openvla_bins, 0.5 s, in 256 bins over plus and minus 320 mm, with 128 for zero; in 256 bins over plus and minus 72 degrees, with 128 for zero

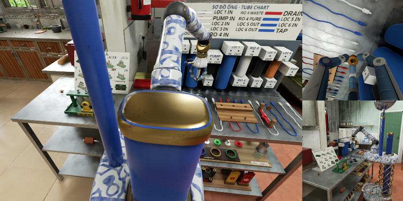R 294 -140 991, 1 80 60, 29 -58 76, 22, tips 0 -19 146, 17 10 146, -16 9 146. Base. Camera 649, 0 -80 -59

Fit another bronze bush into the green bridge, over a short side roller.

75 126 117 128 102 109 12 128 128 128 128 128 128 128 128 128 128 128 128
